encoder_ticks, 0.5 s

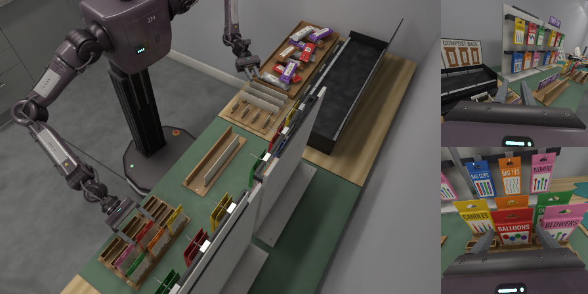R joints -1 67 -21 84 -5 6 -115, 601 -466 93, 89 17 -42, 18 -98 0, 90. L joints -18 95 -51 114 58 18 -110, 434 325 179, 87 -50 -6, -50 -87 0, 26. Torso joints 757. Base. Camera 1084 -567 1153, -41 42 -81, 72 69 0
2035,2815,1808,3003,1995,2118,736,90,1840,3125,1472,3344,2712,2248,795,26,757,0,0,2048

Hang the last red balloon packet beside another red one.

2080,2787,1788,2974,1973,2117,714,74,1840,3126,1472,3344,2713,2248,795,26,757,0,0,2048
